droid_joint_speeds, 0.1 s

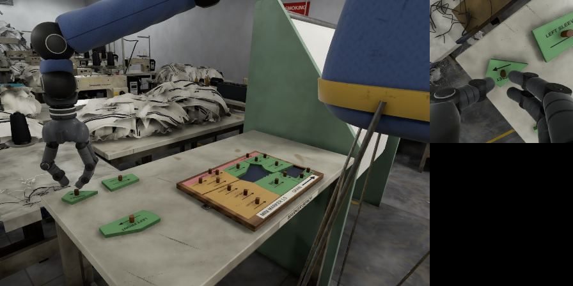R joints 83 -8 -115 66 -65 3 -64, 766 238 64, 0 0 -100, -65 -76 0, 20, tips 0 -22 177, 15 20 178, -15 20 178. Torso joints 901. Base. Camera 47 505 427, 59 -73 -33, -76 -64 5

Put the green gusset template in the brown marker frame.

[-0.07, -0.02, -0.04, -0.08, 0.05, -0.02, -0.04, 0.91, 0.000, 0.016, -0.005, 0.000, -0.011, 0.000, 0.000, -0.011, 0.000, 0.000, 0.000, 0.000, 0.00]
